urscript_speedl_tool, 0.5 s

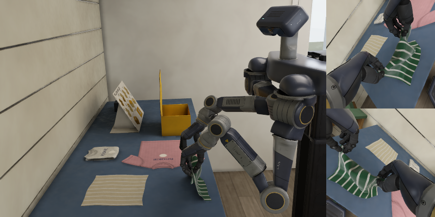R 97 590 1268, 2 100 -9, -99 0 -15, 0, tips 16 43 122, 21 58 125, 4 58 124, -12 54 122, -28 56 110. L 94 589 1110, 1 100 0, 84 -1 -55, 0, tips 15 -44 122, 21 -58 125, 4 -58 124, -13 -55 121, -27 -57 109. Base. Camera 728, -1 29 96, 100 4 0

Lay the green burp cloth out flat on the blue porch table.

speedl(in_tool([0.003, 0.097, 0.045, -0.08, 0.00, -0.07]), a=5) # right
rq_move(255) # right
set_thumb([0.000, 0.000, 0.000]) # right
set_index([0.000, 0.000, 0.000]) # right
set_middle([0.000, 0.000, 0.000]) # right
set_ring([0.000, 0.000, 0.000]) # right
set_little([0.000, 0.000, 0.000]) # right
speedl(in_tool([-0.071, -0.068, 0.045, 0.10, -0.02, -0.08]), a=5) # left
rq_move(255) # left
set_thumb([0.000, 0.000, 0.000]) # left
set_index([0.000, 0.003, -0.001]) # left
set_middle([0.000, 0.002, 0.001]) # left
set_ring([0.000, 0.002, 0.000]) # left
set_little([0.000, 0.002, 0.000]) # left
set_base([0.000, 0.000, 0.000])
